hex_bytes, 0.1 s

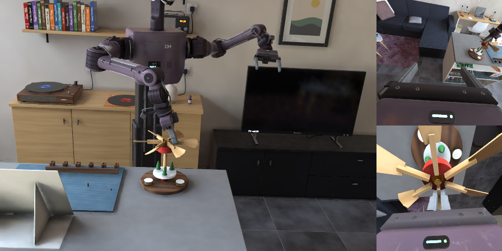R -22 649 1509, 36 93 1, -2 0 100, 7. L 447 435 2033, -1 53 -85, -100 -5 -2, 110. Base. Camera 855, 2 36 93, 100 -5 0

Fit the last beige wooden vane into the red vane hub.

80E8007FC800800800FFF800800800800800800000800800800
